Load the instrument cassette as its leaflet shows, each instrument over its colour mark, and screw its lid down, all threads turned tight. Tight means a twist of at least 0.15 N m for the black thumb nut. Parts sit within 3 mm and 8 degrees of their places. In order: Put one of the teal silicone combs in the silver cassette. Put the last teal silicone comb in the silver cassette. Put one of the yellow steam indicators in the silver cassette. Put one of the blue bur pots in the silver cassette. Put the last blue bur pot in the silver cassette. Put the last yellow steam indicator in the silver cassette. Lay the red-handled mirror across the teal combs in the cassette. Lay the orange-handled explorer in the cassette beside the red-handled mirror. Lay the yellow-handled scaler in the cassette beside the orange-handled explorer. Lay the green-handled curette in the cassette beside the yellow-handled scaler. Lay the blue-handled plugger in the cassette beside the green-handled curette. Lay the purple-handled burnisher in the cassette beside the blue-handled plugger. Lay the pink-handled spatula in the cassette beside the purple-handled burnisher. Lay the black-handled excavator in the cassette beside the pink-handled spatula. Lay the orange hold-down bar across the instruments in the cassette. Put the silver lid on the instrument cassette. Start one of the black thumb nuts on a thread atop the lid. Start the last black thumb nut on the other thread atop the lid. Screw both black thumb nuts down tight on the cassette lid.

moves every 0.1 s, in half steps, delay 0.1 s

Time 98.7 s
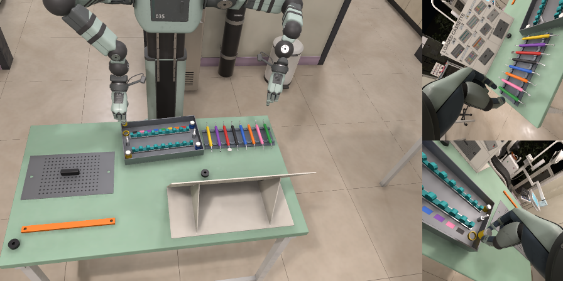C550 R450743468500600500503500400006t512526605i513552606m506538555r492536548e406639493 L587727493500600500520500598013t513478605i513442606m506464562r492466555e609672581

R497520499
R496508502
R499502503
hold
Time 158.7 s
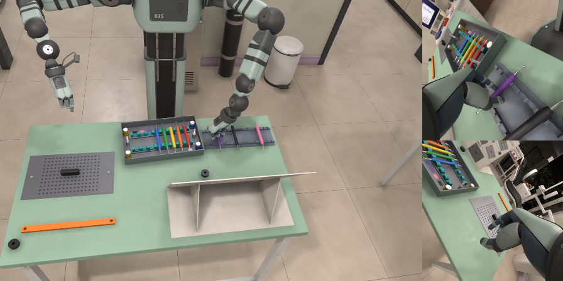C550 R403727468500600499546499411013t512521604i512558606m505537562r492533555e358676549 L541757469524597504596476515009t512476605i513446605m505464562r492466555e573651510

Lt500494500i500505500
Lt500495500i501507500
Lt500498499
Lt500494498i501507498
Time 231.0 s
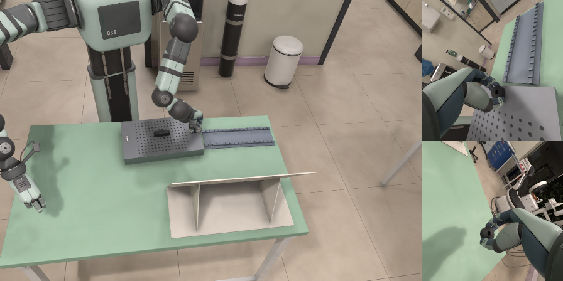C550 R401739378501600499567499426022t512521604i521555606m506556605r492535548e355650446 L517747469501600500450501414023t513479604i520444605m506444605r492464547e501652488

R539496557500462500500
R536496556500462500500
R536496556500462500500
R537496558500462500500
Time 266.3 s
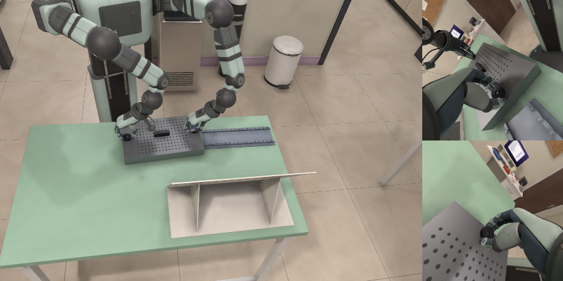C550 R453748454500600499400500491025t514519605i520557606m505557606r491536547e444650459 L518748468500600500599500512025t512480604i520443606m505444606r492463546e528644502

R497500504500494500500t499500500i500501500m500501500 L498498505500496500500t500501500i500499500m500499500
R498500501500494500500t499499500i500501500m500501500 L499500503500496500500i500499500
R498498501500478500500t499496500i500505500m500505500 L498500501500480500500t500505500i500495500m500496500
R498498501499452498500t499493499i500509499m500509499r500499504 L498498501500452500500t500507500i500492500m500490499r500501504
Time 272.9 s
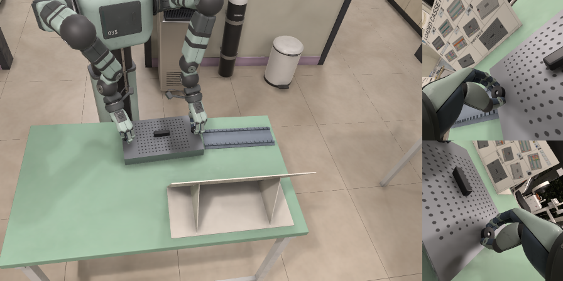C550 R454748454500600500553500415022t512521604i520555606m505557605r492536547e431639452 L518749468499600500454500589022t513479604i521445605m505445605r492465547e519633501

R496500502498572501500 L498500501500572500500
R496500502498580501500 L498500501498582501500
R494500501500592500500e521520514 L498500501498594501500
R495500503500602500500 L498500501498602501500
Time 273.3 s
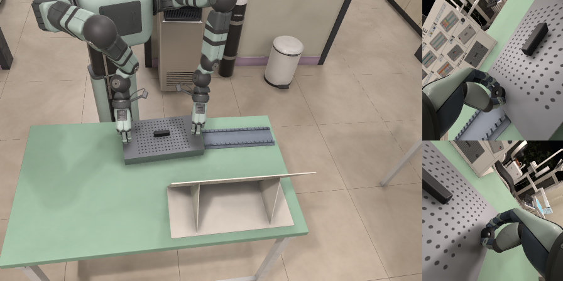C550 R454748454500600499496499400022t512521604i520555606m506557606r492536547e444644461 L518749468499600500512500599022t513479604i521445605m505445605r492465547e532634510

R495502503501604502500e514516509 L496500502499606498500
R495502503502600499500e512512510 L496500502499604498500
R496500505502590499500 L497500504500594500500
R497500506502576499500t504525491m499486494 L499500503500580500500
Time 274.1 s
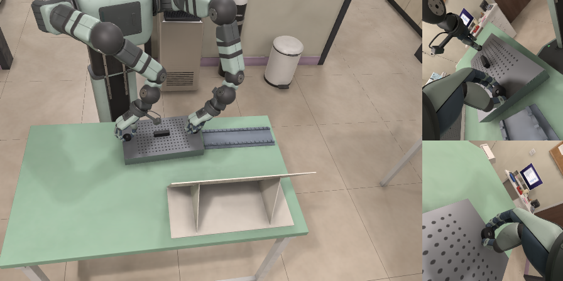C550 R454748453499600498406499467021t508522604i520554605m506557605r492536547e445649461 L518749468499600499597501523022t516479604i520443606m505446605r492464547e529643503

R497500506502532499500t510525492m499485494e497506495 L498500505500534500500t496476491i498518494
R497500506502522499500 L498500505500524500500
R497500508502512499500t511525491 L498500505502512499500
hold
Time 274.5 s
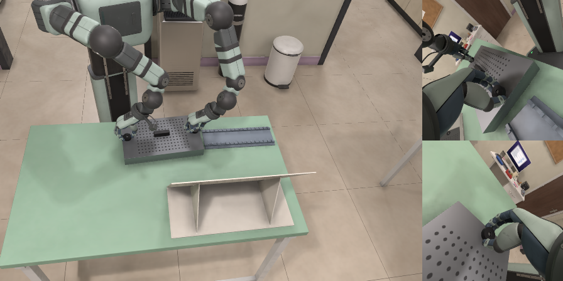C550 R454748454499600498401499487021t508522604i520554605m506557605r492536547e445650461 L518749468499600499600501502021t517478604i521444606m504446605r492464547e527646501

R498500505t513525491 Lt494477492
hold
R497498504500500500500
hold
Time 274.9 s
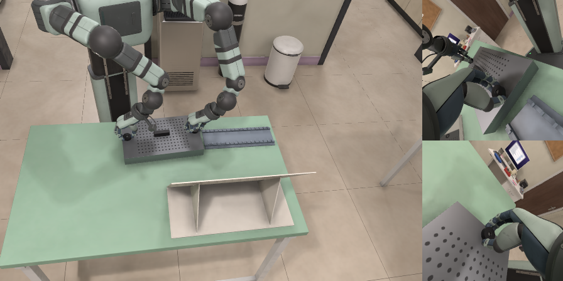C550 R453748454499600499401499488021t508522604i521554605m506557605r492536547e445650461 L518749468499600500600501501021t516478604i521444606m504446605r492464547e527646501

Rt513526491
Lt494477491m501509496
R497498504500500500500
Rt514526490i497487495
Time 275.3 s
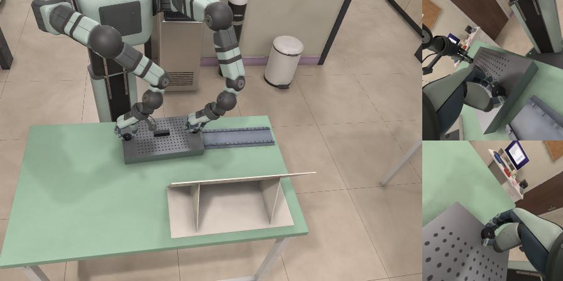C550 R453748454499600498401499488021t509521604i520554605m506557605r492536547e445650461 L518749468499600500600501501021t516478604i521444606m504446605r492464547e527646501

hold
Lt494477491
Rt510520494i498490497m499489496 Lt496482494i497513496m500507497
Rt503507499i499497499m500496499 Lt498494499i499504499m500502499
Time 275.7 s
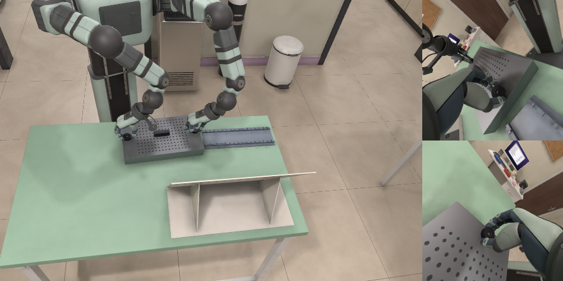C550 R453748454499600498401498487022t511521604i520554605m505557605r492536547e445650461 L518749468499600500600501501021t514479604i521444606m505446605r492464547e527646501

Rt499500500i500501500m500501500 Lt501500500i500499500m500499500
Rt500499500 Lt501501500
Rm500501500 Li500499500
Rt501499500i499500500m500501500 Lt500501500m501500500
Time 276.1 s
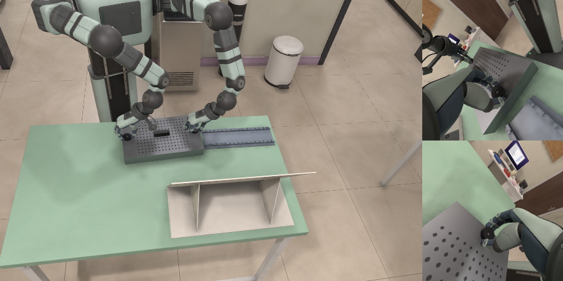C550 R453748454499600498401498488025t510519605i521556606m506558606r492536547e445650461 L518749468499600500600501501025t515480604i521442606m504444605r492464547e527646501

Rt501497500i499502500m500503500 Lt500503500i500497500m500498500
Rt501494500i499508500m500506500r500499502 Lt499507500i500493500m500493500r500501502
Rt502492499i499512499m500509499r500498505 Lt498508500i499491499m501488500r500502505
Ri500511499r500498505 Lm501489500r500502506
Rt501497500i500505500m500504500r500499505 Lm501494500r500501505
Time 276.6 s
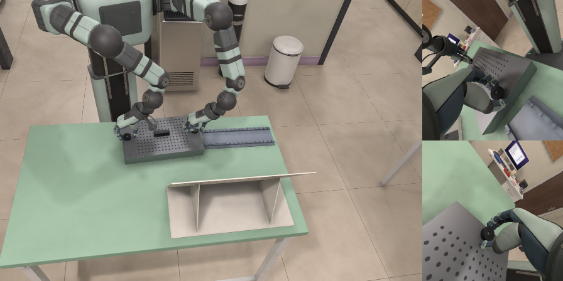C550 R454748454499600498401499488037t511514605i520563606m506564606r492535549e445650461 L518749469499600500600501501037t514486604i521436606m504437605r492465549e527646501

R497500499m500501500r500500504 Lm500499500r500500504
Rr500500503
Ri500499500r500500502 Lm500501500
hold
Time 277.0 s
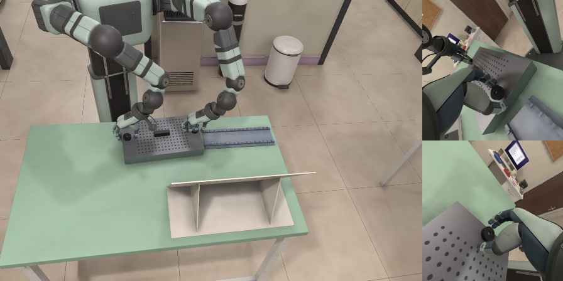C550 R454748454499600498401499488044t512511605i520568605m506568605r492534555e445650461 L518749469499600500600501501045t513489604i520432605m505432605r492466555e527646501

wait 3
R495498498501500497500 L496498500
R493498499
L496498500
hold
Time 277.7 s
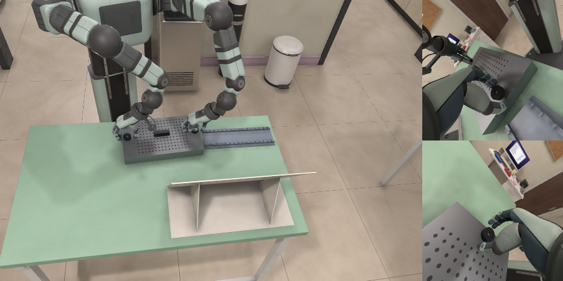C550 R453748454500600499401500488044t512511605i520568605m506568605r492534555e444649460 L518749469499600500600501501045t513489604i520432605m505432605r492466555e527646501

hold
R499482503 L496476502
R499462503e497466508 L499452503
R494440501500496500500e494442514 L504428507499494498500
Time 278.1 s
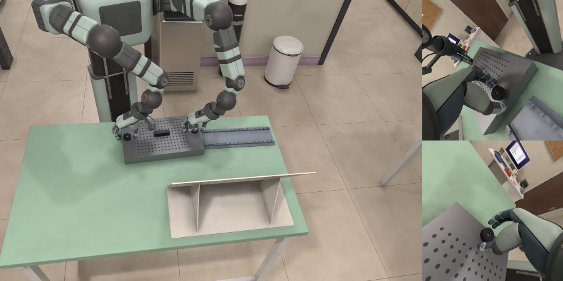C550 R453747454500600499401500488044t512511605i520568605m506568605r492534555e444648460 L518747468499600500600501501045t513489604i520432605m505432605r492466555e527645501

R487428498500492500500e487432514 L514416513499488498500
R477432491500482500500e480438508 L528426519500478500500
R468448487500472500500 L540446524500468500500
R467464484503468501500 L549464529500462500500
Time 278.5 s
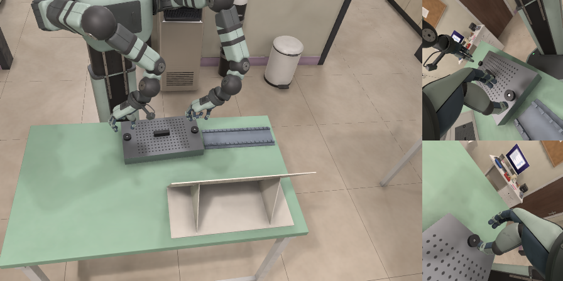C550 R450732453500600499403500478044t512511605i520568605m506568605r492534555e439632462 L522730471500600500599500513045t513489604i520432605m505432605r492466555e528629510

R466474482503466501500 L551474528500462500500
R463482481500464500500 L547480525500464500500
R461484482499466498500 L542482523500468500500
R462486484500466500500 L531486520500474500500
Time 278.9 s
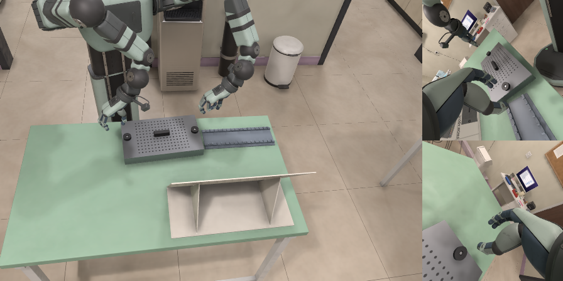C550 R444727449500600499410499457044t512511605i520568605m506568605r492534555e435626462 L532726476500600499593501537045t513489604i520432605m505432605r492466555e533625517

R462486484500466500500 L519488515500482500500
R465488485500470500500 L508494507
R469488484500474500500 L501498502499498498500
R477492490500480500500
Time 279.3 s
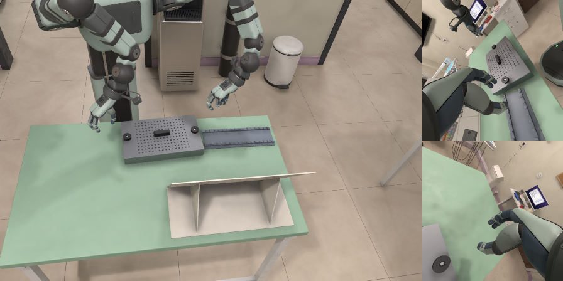C550 R437724446500600499423500436044t512511605i520568605m506568605r492534555e428620461 L537724480499600499587501549045t513489604i520432605m505432605r492466555e535623522

R483494493500486500500
R490496498500492500500 L498498501500500500500
R496498500
hold
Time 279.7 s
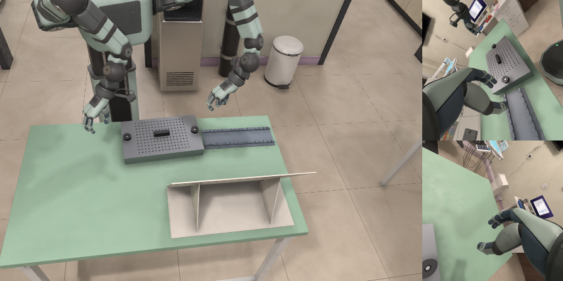C550 R433723444500600500431499428044t512511605i520568605m506568605r492534555e425618461 L537724479500600499587501550045t513489604i520432605m505432605r492466555e535622522

L496498502
hold
hold
hold
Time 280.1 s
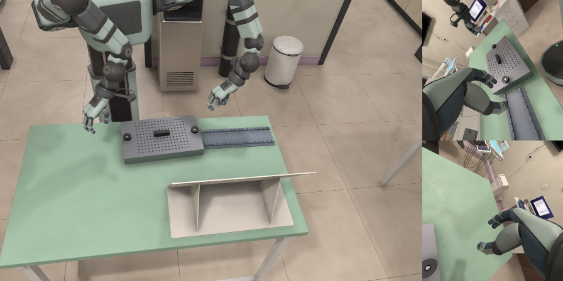C550 R433723443499600500431499428044t512511605i520568605m506568605r492534555e425618461 L537724479500600499587501550045t513489604i520432605m505432605r492466555e535622522

hold
hold
hold
hold
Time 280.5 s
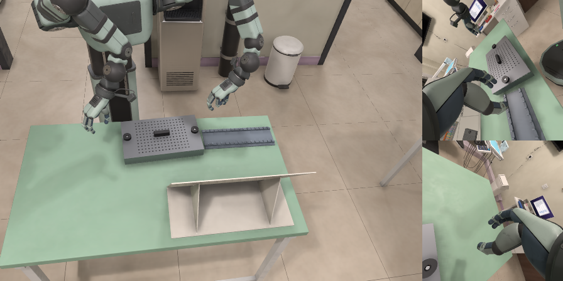C550 R433723444500600500431499428044t512511605i520568605m506568605r492534555e425618461 L537724479500600499587501550045t513489604i520432605m505432605r492466555e535622522

done
